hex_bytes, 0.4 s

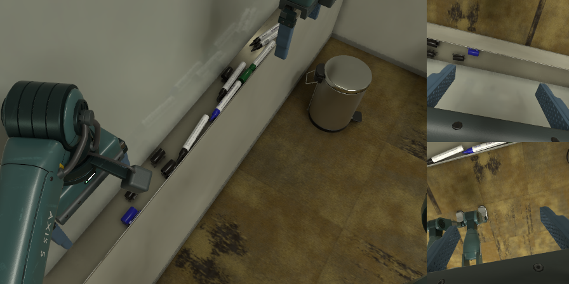R 161 488 545, 0 100 0, 55 0 84, 110. L -149 526 231, 0 100 0, -54 0 -84, 110. Camera 765, 2 84 54, 100 -3 0

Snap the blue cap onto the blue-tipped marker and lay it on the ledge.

8427F187F8327E99715D18007E986684C81C6AB6B1
